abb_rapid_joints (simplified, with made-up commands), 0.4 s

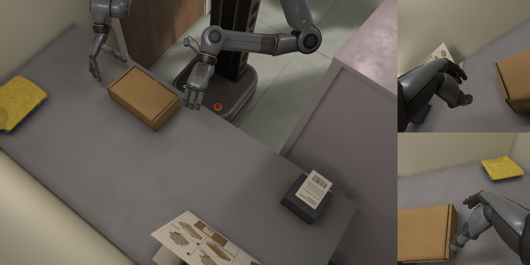R joints 8 31 -23 113 29 -63 74, 572 -130 97, 5 67 -74, 90 -35 -26, 96, tips 17 -13 122, 29 106 123, 6 107 125, -18 107 121. L joints 5 47 -36 129 -11 -79 72, 523 222 149, 29 9 -95, -91 -29 -31, 40, tips 17 -19 123, 26 -75 124, 6 -75 125, -15 -76 121. Torso joints 652. Base. Camera 1022 601 1146, -37 -26 -89, -59 81 1
T_ROB_R: MoveAbsJ [8.4,31.0,-23.1,112.8,29.2,-63.4,74.4], v10, fine, tool0;
T_ROB_R: g_MoveTo 96.0;
T_ROB_R: Set_thumb [16.7,-12.9,121.8];
T_ROB_R: Set_index [29.1,106.2,123.4];
T_ROB_R: Set_middle [5.6,106.9,124.6];
T_ROB_R: Set_ring [-18.0,107.0,121.2];
T_ROB_L: MoveAbsJ [5.3,47.3,-36.4,128.8,-11.2,-79.0,72.1], v10, fine, tool0;
T_ROB_L: g_MoveTo 39.7;
T_ROB_L: Set_thumb [16.8,-18.7,123.3];
T_ROB_L: Set_index [26.1,-75.2,124.2];
T_ROB_L: Set_middle [5.6,-74.6,124.8];
T_ROB_L: Set_ring [-15.1,-75.7,121.2];
Set_torso [651.8];
Set_base [0.0,0.0,0.0];

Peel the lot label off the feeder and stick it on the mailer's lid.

T_ROB_R: MoveAbsJ [8.4,31.0,-23.1,112.8,29.3,-63.4,74.3], v10, fine, tool0;
T_ROB_R: Set_thumb [16.6,-12.7,121.8];
T_ROB_R: Set_index [29.3,105.4,123.5];
T_ROB_R: Set_middle [5.6,107.1,124.6];
T_ROB_R: Set_ring [-18.1,107.1,120.5];
T_ROB_L: MoveAbsJ [-0.5,50.8,-29.0,126.1,-15.4,-79.1,77.5], v300, fine, tool0;
T_ROB_L: g_MoveTo 40.0;
T_ROB_L: Set_thumb [17.3,-18.4,123.5];
T_ROB_L: Set_index [25.8,-75.5,124.3];
T_ROB_L: Set_middle [5.6,-74.6,124.5];
T_ROB_L: Set_ring [-15.3,-75.5,121.2];
